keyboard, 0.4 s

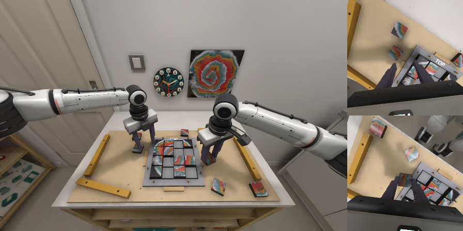R 151 443 281, 1 100 0, -92 1 -40, 45. L -133 452 361, 0 100 -1, 78 0 63, 62. Base. Head 0 38. Camera 1368, 0 61 79, 100 0 0

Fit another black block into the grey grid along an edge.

R> a110 f3 s25 q42 x8 L> a49 f2 w58 q33
